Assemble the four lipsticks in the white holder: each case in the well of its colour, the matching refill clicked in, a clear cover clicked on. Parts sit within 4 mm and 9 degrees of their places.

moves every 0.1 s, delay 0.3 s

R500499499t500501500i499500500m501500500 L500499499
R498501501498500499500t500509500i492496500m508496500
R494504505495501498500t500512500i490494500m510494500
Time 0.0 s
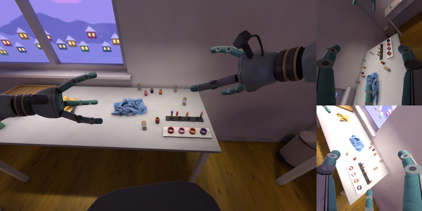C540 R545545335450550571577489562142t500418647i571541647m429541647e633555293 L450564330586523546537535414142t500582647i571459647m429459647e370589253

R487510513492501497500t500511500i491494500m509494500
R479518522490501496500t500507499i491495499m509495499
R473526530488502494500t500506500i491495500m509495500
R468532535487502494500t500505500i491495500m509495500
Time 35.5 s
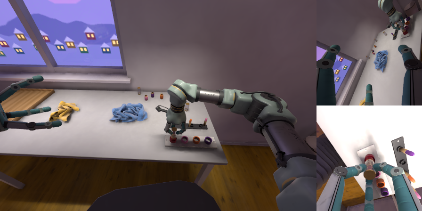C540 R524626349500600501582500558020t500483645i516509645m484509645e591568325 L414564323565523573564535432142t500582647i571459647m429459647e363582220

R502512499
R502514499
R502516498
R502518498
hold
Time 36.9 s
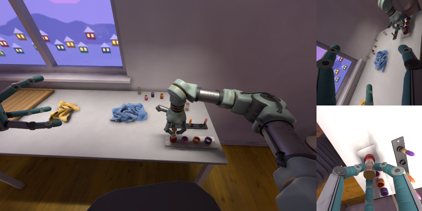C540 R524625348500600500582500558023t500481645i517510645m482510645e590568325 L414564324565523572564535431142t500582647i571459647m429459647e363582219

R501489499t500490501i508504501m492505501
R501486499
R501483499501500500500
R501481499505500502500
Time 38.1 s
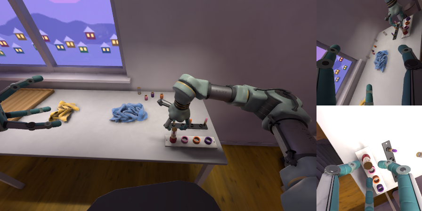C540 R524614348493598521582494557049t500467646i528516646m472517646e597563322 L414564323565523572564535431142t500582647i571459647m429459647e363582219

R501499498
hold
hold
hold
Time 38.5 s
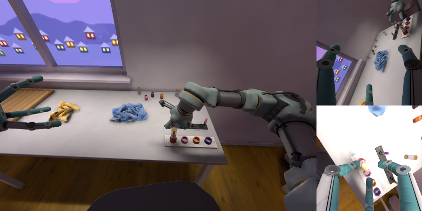C540 R524611348488592538583489555049t500467646i528516646m472517646e601564320 L414564323565523572564535431142t500582647i571459647m429459647e363582219

hold
R502499500
R502500500
hold
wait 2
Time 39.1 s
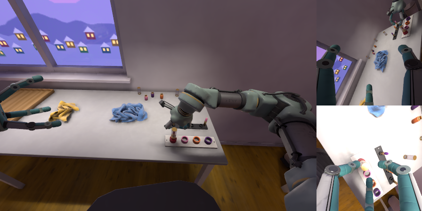C540 R524611348488592538583488555049t500467646i528516646m472517646e601564320 L414564323565523572564535432142t500582647i571459647m429459647e363582219

hold
B500501496
B500504490
B500507482
B500510475
B500513468
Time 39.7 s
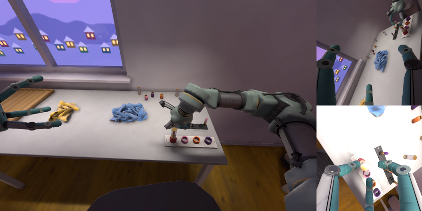C540 R524612348488592538583488555049t500467646i528516646m472517646e601565320 L414564323565523572564535432142t500582647i571459647m429459647e363582219

B501516461
B501518454
B501520448
B501522442
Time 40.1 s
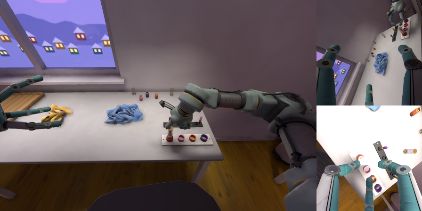C540 R524612348487592538583488555049t500467646i528516646m472517646e601565320 L414564323565523572564535432142t500582647i571459647m429459647e363582219

B501524437
B502526432
B502528428
B502530423
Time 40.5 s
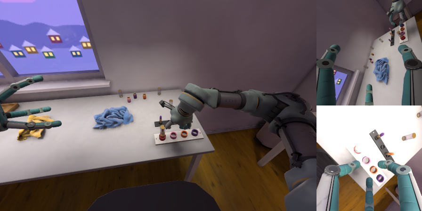C540 R524612348487592538583488555049t500467646i528516646m472517646e601565320 L414564323565523572564535432142t500582647i571459647m429459647e363582219

B502531420
B502532418
B502533416
B503533414
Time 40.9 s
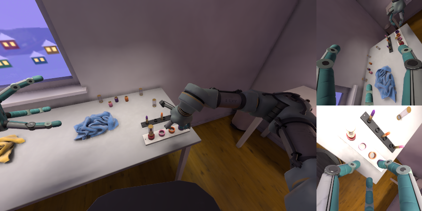C540 R524612348487592538583488555049t500467646i528516646m472517646e601565320 L414564323565523572564535431142t500582647i571459647m429459647e363582219

B503533414
B503534414
B502534414
B502533416
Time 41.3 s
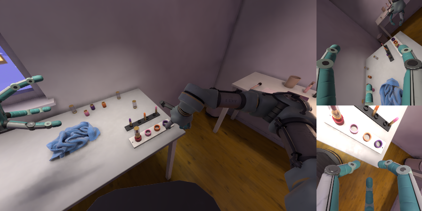C540 R524612348487592538583488555049t500467646i528516646m472517646e601565320 L414564323565523572564535432142t500582647i571459647m429459647e363582219

B502531418
B503531420
B502530423
B502528427
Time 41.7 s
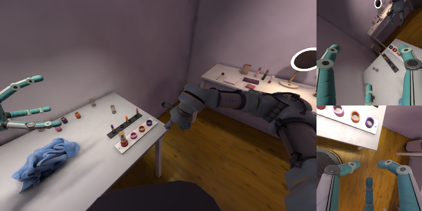C540 R524612348488592538583488555049t500467646i528516646m472517646e601565320 L414564323565523572564535431142t500582647i571459647m429459647e363582219

B502526432
B502525437
B501523442
B501520447
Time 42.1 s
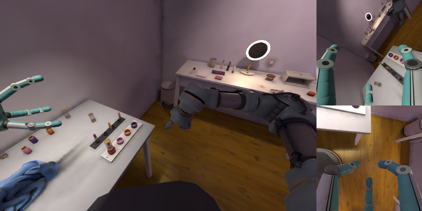C540 R524612348488592538583488555049t500467646i528516646m472517646e602565320 L414564323565523572564535431142t500582647i571459647m429459647e363582219

B501518454
B500515461
B500513467
B500510474
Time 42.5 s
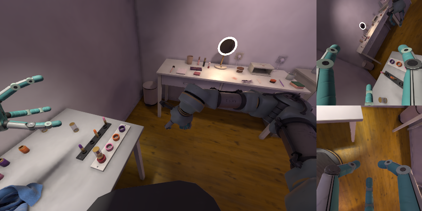C540 R524612348488592538583488555049t500467646i528516646m472517646e602565320 L414564323565523572564535431142t500582647i571459647m429459647e363582219

B500507482
B500504489
hold
hold
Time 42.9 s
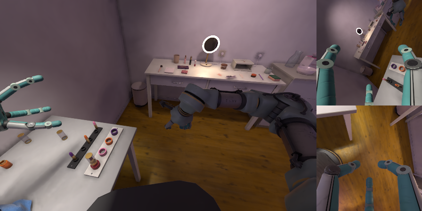C540 R524612348487592538583488555049t500467646i528516646m472517646e602565320 L414564323565523572564535431142t500582647i571459647m429459647e363582219

hold
L499499497497499499500t500498500i498501500m502501500
L496500496493498499500t500490500i491505500m509505500
L491502493490498498500t500488500i490506500m510506500
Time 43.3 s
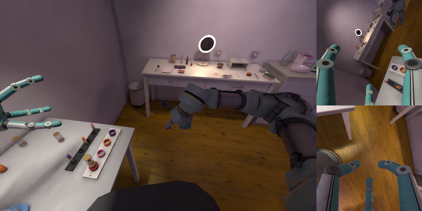C540 R524612348488592538583488555049t500467646i528516646m472517646e602565320 L414564323565523572564535431142t500582647i571459647m429459647e363582219

L487504491488498498500t500490500i490506500m510506500
L481506488488497498500t500493500i491505500m509505500
L476508485487496499500t500494500i490505500m510505500
L472510483486496498500t500495500i490505500m510505500
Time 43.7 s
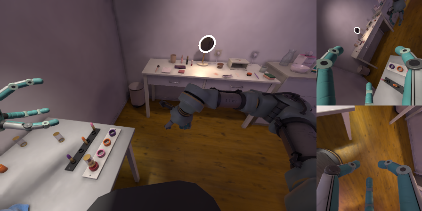C540 R524612348488592538583488555049t500467646i528516646m472517646e601565320 L413565322564527572566529430129t500573647i563464647m437464647e362580218

L470511481485495498500t500494500i490506500m509506500
L469511481484495498500t500493500i491506500m509506500
L469512481484494498500t500492500i490506500m510506500
L469512482483493498500t500492500i490506500m510506500
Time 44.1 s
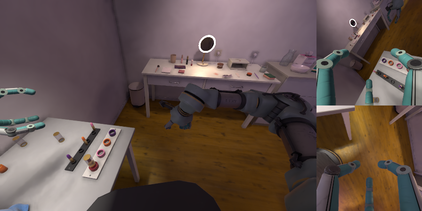C540 R524612348488592538583488555049t500467646i528516646m472517646e601565320 L404568317562537569569515430106t500564647i551470647m449470647e363580215

L470513482483492499500t500491500i490506500m510506500
L470513482483492499500t500491500i489506500m511506500
L470514482482491499500t500491500i489506500m511506500
L469514482482490499500t500488500i495503500m505503500
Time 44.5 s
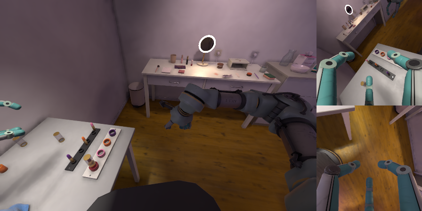C540 R524612348488592538583488555049t500467646i528516646m472517646e601565320 L392573310558549565575499434082t500555647i540477647m460477647e363580212

L470514482482490500500t500488500i495503500m505503500
L470515483482489500500t500487500
L471515483482489500500t500493498i488507496m512507496
L471516483482488500500t500497500i499501500m501501500
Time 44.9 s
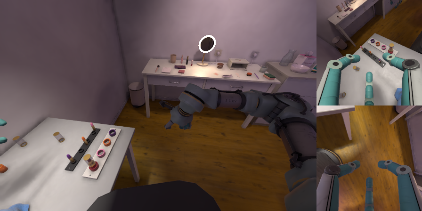C540 R524612348488592538583488555049t500467646i528516646m472517646e601565320 L380579304553561559582483445056t500542647i528484647m472484647e363578209

L471516483483487501500t500498500
L471517483483486501500
L471517483483486502500
L472518483484486502500i501499500m499499500
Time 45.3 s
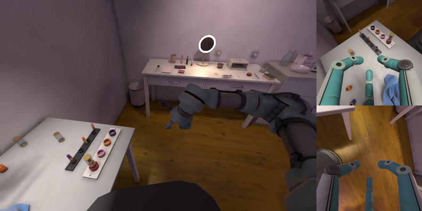C540 R524612348488592538583488555049t500467646i528516646m472517646e601565320 L368586297545573550588471462037t500531646i521488645m479488645e363574208

L472519484484486503500
L473520484485486503500
L473521484485485503500
L474522484486485503500
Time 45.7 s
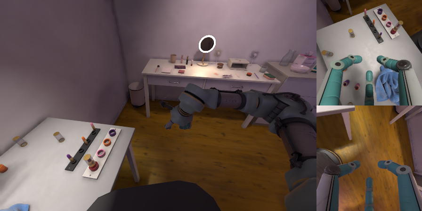C540 R524612348488592538583488555049t500467646i528516646m472517646e601565320 L357593291536584541593467485042t500529647i525486647m475486647e362571208

L475523485487485504500
L476524485488486505500
L476525486489486505500
L478527487489486505500
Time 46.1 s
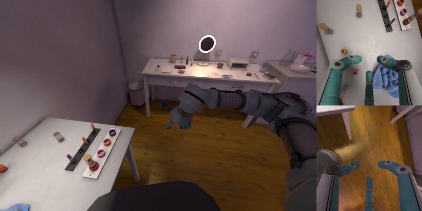C540 R524612348488592538583488555049t500467646i528516646m472517646e601565320 L346602285527591530595469509043t500529647i525485647m474485647e362569208

L479528488490486505500
L482529489490486505500
L485530490491487505500
L489528492492488506500
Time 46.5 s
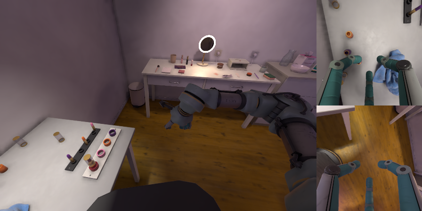C540 R524612348488592538583488555049t500467646i528516646m472517646e602565320 L337612280518596520592477531043t500529647i525485647m474485647e362569208

L493525494493488506500
L496520497494489505500
L498516498494490505500
L500511499495491505500
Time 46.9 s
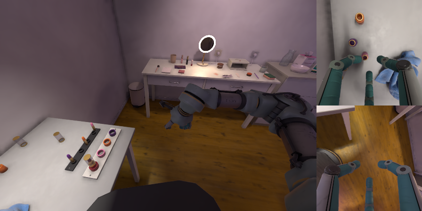C540 R524612348488592538583488555049t500467646i528516646m472517646e602565320 L330624276509599510587487548043t500529647i525485647m474485647e362569210

L502506499496492504500
L502502499
L501499499499498501500
hold
